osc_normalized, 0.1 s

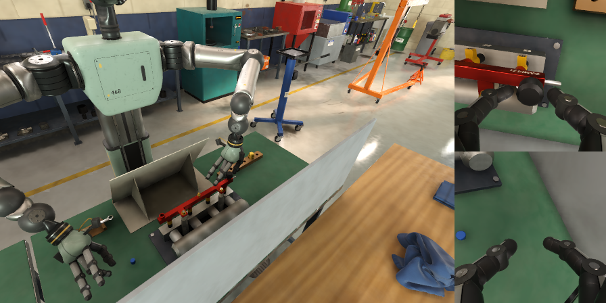R 578 -315 141, 64 39 -66, 77 -38 52, 30, tips 0 -25 144, 23 102 129, 0 23 146, -23 101 131. L 515 208 166, 1 -11 -99, -4 99 -11, 39, tips 0 29 145, 23 -103 129, 0 -27 147, -23 -102 130. Base. Camera 1022 -284 833, -58 54 -61, 65 76 5

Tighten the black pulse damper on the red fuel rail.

[-0.001, 0.002, 0.001, 0.000, 0.000, 0.000, 0.51, 0.000, 0.000, 0.000, 0.000, 0.000, 0.000, 0.000, 0.000, 0.000, 0.000, 0.000, 0.000, 0.000, 0.000, 0.000, 0.007, -0.001, 0.246, 0.38, 0.000, 0.000, 0.000, 0.000, 0.000, 0.000, 0.000, 0.000, 0.000, 0.000, 0.000, 0.000, 0.000, 0.000, 0.000]
